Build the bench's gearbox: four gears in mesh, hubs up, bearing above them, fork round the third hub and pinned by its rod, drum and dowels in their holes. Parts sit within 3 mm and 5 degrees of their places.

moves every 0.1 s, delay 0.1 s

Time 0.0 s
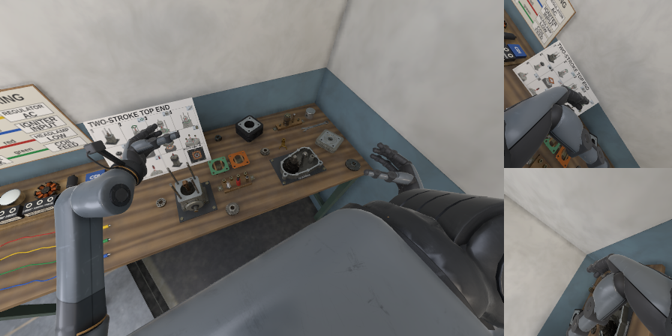C557 R586610331420503559559510580096t517487622i529606624m506607625r482607621e570592207 L438597342562511578574460446096t517513622i529394624m506393625r482393621e427620210

hold
B500500505
B500500515
B500500523
B500500519
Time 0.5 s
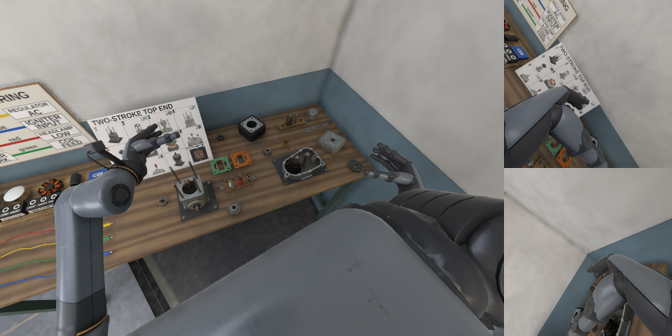C557 R586610331420503559559511580096t517487622i529606624m506607625r482607621e569592206 L438597342562511578574460446096t517513622i529394624m506393625r482393621e427620211

B504500509
B516500505
B532500510
B545501516
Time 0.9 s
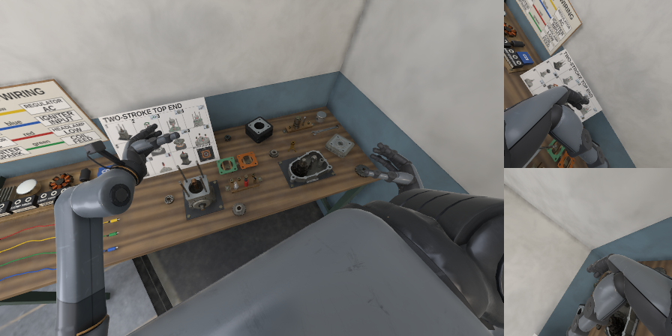C556 R586610331420503559559510580096t517487622i529606624m506607625r482607621e569592207 L438596342562511578574460446096t517513622i529394624m506393625r482393621e427620211

B551501520
B550501518
B542501514
B528500509
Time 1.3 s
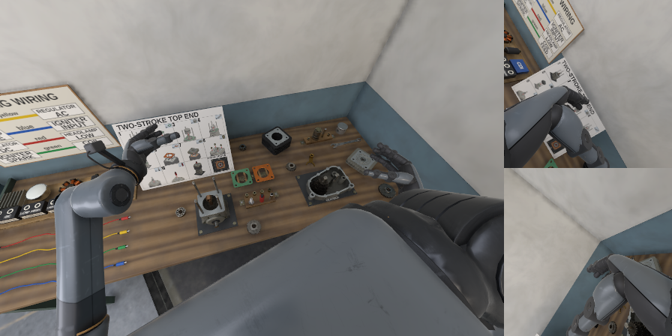C557 R587610330420504559559511580096t517487622i529606624m506607625r482607621e572592202 L438597341562511577574459446096t517513622i529394623m506393625r482393621e430619207

hold
hold
hold
hold
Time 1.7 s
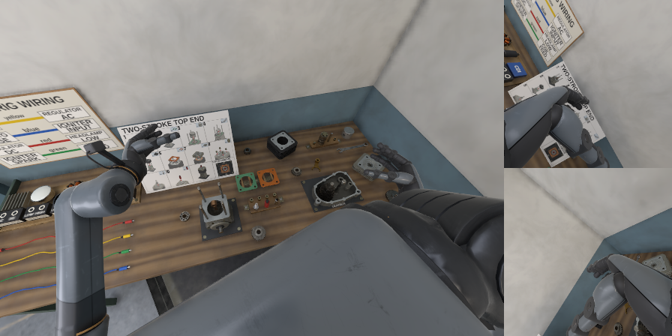C557 R586610331420503559559510580096t517487622i529606624m506607625r482607621e569592207 L438596342562511577574460446096t517513622i529394623m506393625r482393621e427620211

hold
hold
hold
hold
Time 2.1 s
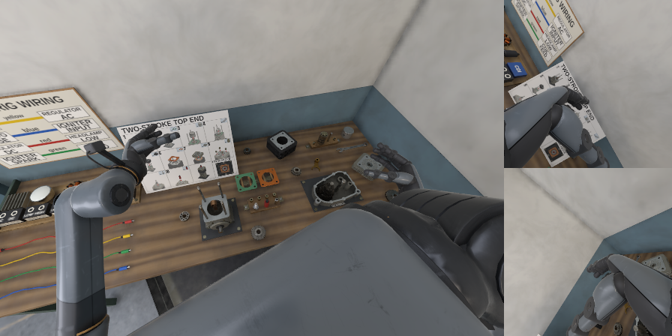C557 R587610330420504559559511580096t517487622i529606624m506607625r482607621e570592206 L438597342562511578574459446096t517513622i529394623m506393625r482393621e428620209

hold
hold
R499501501 L499501501
R499506501e500506500 L499506501e500506500
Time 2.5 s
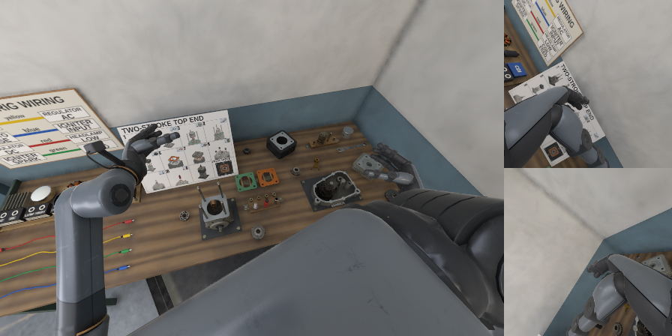C557 R586610331420503559559510580096t517487622i529606624m506607625r482607621e569592207 L438596342562511578574460446096t517513622i529394623m506393625r482393621e427620210

R500514500e500514500 L500514500e500514500
R501519499e500519500 L501519499e500520500
R500519500e500520500 L500519500e500521500
R500515500e500516500 L500515500e500517501
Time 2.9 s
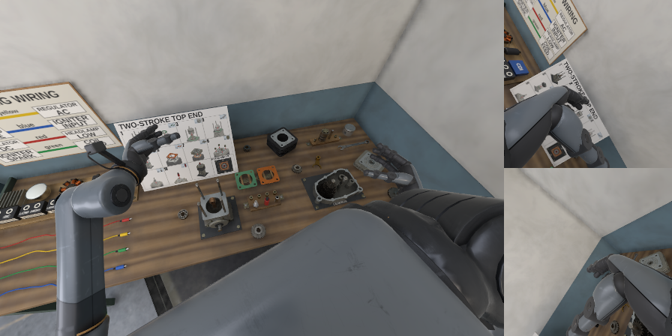C557 R586611331420503559559511580096t517487622i529606624m506607625r482607621e569591207 L438597342562511578574460446096t517513622i529394623m506393625r482393621e427618210

R500507500 L500508500e500509500
hold
R500500500
L500500500
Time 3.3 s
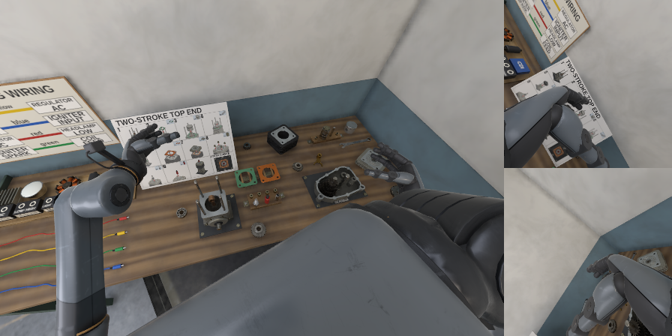C557 R586610331420503559559510580096t517487622i529606624m506607625r482607621e570592207 L438596342562511578574460446096t517513622i529394623m506393625r482393621e428620210

hold
hold
Rm500495500r500499500
Rm500471496r502482501
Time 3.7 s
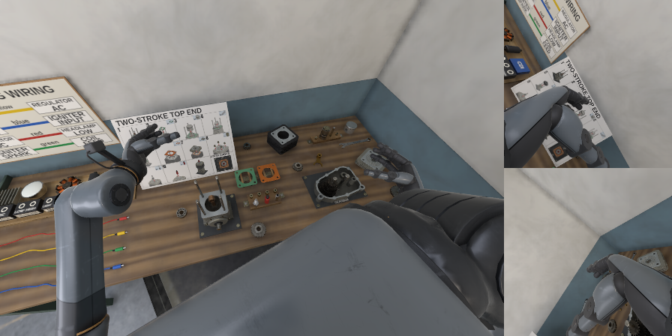C557 R586610331420503559559511580096t517487622i529606624m506607625r482607621e570592207 L438596342562511578574460446096t517513622i529394623m506393625r482393621e427620210

Rm500447478r504452490
Ri500499500m500448461r505438462
Rm500469457r503457451
Rm500489472r501483463
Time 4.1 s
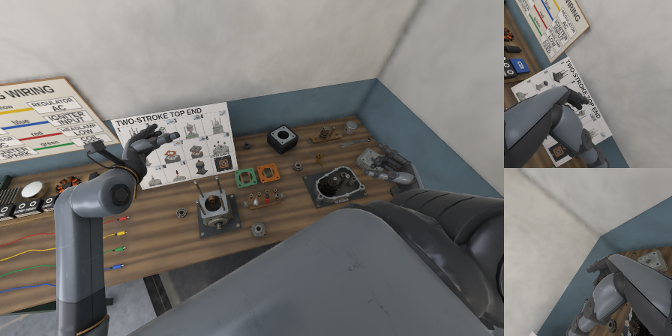C557 R586610331420503559559510580073t517487622i529605624m506549595r487547597e570592207 L438596342562511578574460446096t517513622i529394623m506393625r482393621e427620210

Rr500498481
Rr500500492
Rr500500495
R500500503501501500500
